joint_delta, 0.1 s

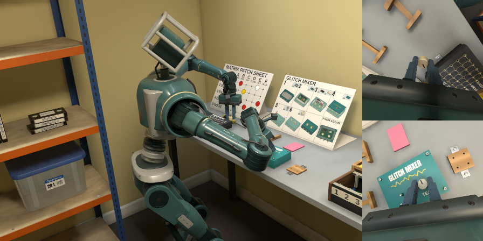R joints 59 48 -71 127 -137 84 65, 445 -142 75, 50 10 -86, 16 -99 -2, 23. L joints 104 53 -108 120 -86 80 -66, 389 204 111, 0 0 -100, -76 65 0, 23. Torso joints 372. Base. Camera -231 -1509 828, 19 91 -37, 97 -24 -9

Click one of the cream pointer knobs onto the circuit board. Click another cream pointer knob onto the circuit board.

R491499495497487494503477 L500500500500500500500478 B500500500
